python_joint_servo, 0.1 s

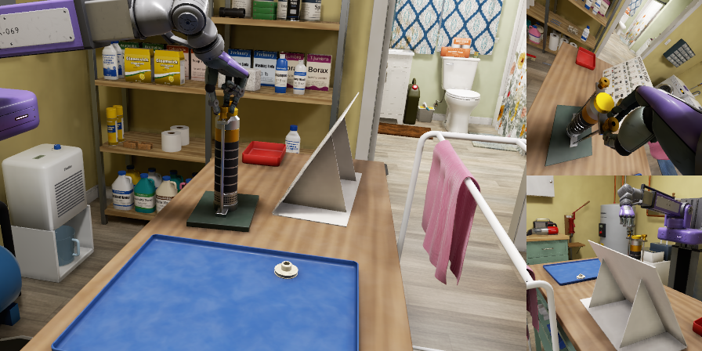R joints -6 99 67 30 -77 -55, 628 163 285, -1 0 -100, 49 87 -1, 23, tips 14 28 122, 24 66 123, 6 66 123, -8 28 65, -17 30 56. Torso joints 705. Base. Camera 908 -838 503, -17 92 -34, 98 19 5
arm.servo_j([-0.108, 1.720, 0.067, 0.526, -1.352, -0.965])
arm.gripper.move(0.023)
arm.move_thumb(0.014, 0.028, 0.122)
arm.move_index(0.024, 0.066, 0.123)
arm.move_middle(0.006, 0.066, 0.123)
arm.move_ring(-0.008, 0.028, 0.065)
arm.move_little(-0.017, 0.030, 0.056)
torso.move(0.705)
base.move(0.000, 0.000, 0.000)

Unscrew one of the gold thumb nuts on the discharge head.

arm.servo_j([-0.179, 1.732, 0.029, 0.260, -1.143, -0.437])
arm.gripper.move(0.028)
arm.move_thumb(0.015, 0.024, 0.122)
arm.move_index(0.024, 0.070, 0.123)
arm.move_middle(0.006, 0.070, 0.123)
arm.move_ring(-0.008, 0.028, 0.066)
arm.move_little(-0.017, 0.030, 0.057)
